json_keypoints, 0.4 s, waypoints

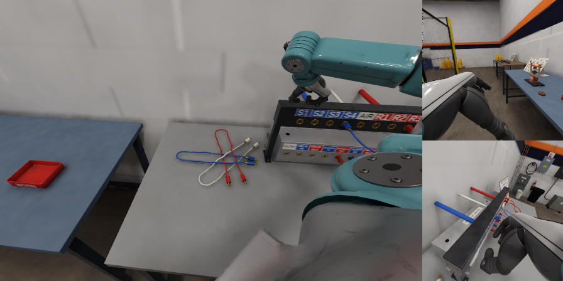R 288 -626 1145, 33 -24 -91, -73 -68 -8, 16, tips 17 25 106, 17 69 108, 6 43 74. L 395 476 1064, 68 -21 -70, -52 -82 -25, 72, tips 15 12 123, 16 -106 124, 6 -44 74. Base. Head -42 42. Camera 106 -56 1449, 55 -50 -67, -67 -74 0
{"right": {"points": [248.8, -596.7, 1255.0, 301.4, -613.7, 1146.9, 274.7, -638.4, 1143.9], "thumb": [16.6, 24.9, 106.1], "index": [16.9, 69.5, 107.9], "middle": [6.3, 43.3, 73.9]}, "left": {"points": [313.4, 501.1, 1148.7, 370.9, 438.2, 1052.6, 418.5, 513.2, 1075.9], "thumb": [15.2, 12.3, 123.0], "index": [15.6, -105.5, 123.8], "middle": [6.1, -43.6, 74.0]}, "base": [0.0, 0.0, 0.000], "head": [-0.733, 0.735]}

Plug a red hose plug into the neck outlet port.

{"right": {"points": [248.5, -596.6, 1255.2, 301.0, -613.6, 1147.1, 274.4, -638.2, 1144.2], "thumb": [16.8, 25.1, 106.3], "index": [16.9, 69.4, 107.9], "middle": [6.3, 43.7, 73.3]}, "left": {"points": [312.9, 501.1, 1148.9, 370.4, 438.2, 1052.7, 418.0, 513.2, 1076.1], "thumb": [15.2, 11.9, 123.1], "index": [15.8, -105.7, 124.2], "middle": [6.2, -43.6, 73.9]}, "base": [65.6, 26.2, 0.003], "head": [-0.732, 0.734]}
